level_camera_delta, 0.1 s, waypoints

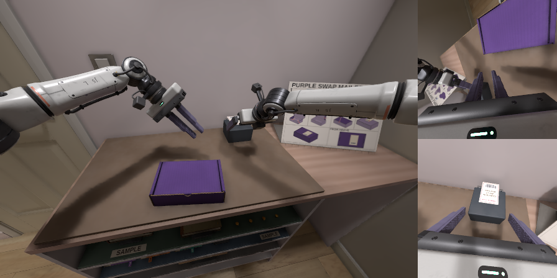R 156 330 553, -13 72 68, 98 0 18, 128. L -44 275 424, 64 76 0, -76 64 0, 26. Base. Camera 435, 0 59 81, 100 0 0

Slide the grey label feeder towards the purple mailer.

R496516514499498499500 L500500500 B500500500
